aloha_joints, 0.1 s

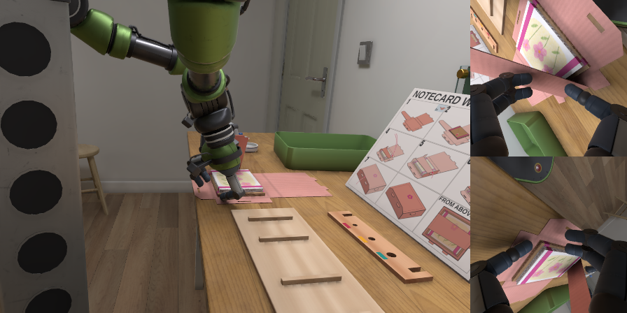R joints -55 -22 87 -24 -68 -33, 246 -25 16, 17 45 -88, -27 88 39, 45, tips 0 -32 129, 12 31 130, -12 30 130. L joints -14 -15 90 -3 -71 -65, 359 77 62, 16 -61 -78, -9 77 -63, 45, tips 0 32 129, 12 -31 130, -12 -30 130. Torso joints 816. Base. Camera -198 -629 307, 62 74 -26, 78 -63 5
[-0.249, -0.265, 1.568, -0.051, -1.244, -1.137, 0.36, 0.000, 0.032, 0.129, 0.012, -0.031, 0.130, -0.012, -0.030, 0.130, -0.962, -0.382, 1.523, -0.420, -1.180, -0.580, 0.36, 0.000, -0.032, 0.129, 0.012, 0.031, 0.130, -0.012, 0.030, 0.130, 0.816, 0.000, 0.000, 0.000]

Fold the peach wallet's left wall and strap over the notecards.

[-0.249, -0.221, 1.489, -0.201, -1.312, -0.940, 0.35, 0.000, 0.031, 0.129, 0.012, -0.031, 0.130, -0.012, -0.031, 0.131, -0.942, -0.382, 1.496, -0.415, -1.143, -0.592, 0.48, 0.000, -0.052, 0.133, 0.012, 0.030, 0.130, -0.012, 0.031, 0.131, 0.815, 0.000, 0.000, 0.000]
